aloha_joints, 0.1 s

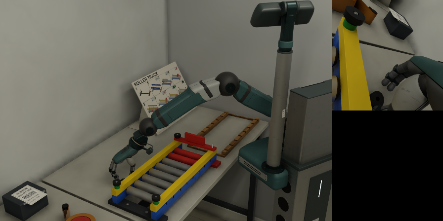R joints -72 48 74 21 0, 264 681 41, 0 0 -100, 31 95 0, 40, tips 15 19 124, 24 75 125, 7 75 126. Torso joints 499. Base. Camera -1043 1153 955, 81 -42 -41, -47 -88 -2
[-1.259, 0.831, 1.296, 0.364, 0.000, 0.42, 0.015, 0.019, 0.124, 0.024, 0.075, 0.125, 0.007, 0.075, 0.126, 0.499, 0.000, 0.000, 0.000]

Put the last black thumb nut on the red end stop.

[-1.259, 0.858, 1.302, 0.331, 0.000, 0.42, 0.014, 0.018, 0.125, 0.024, 0.074, 0.125, 0.006, 0.075, 0.126, 0.499, 0.000, 0.000, 0.000]
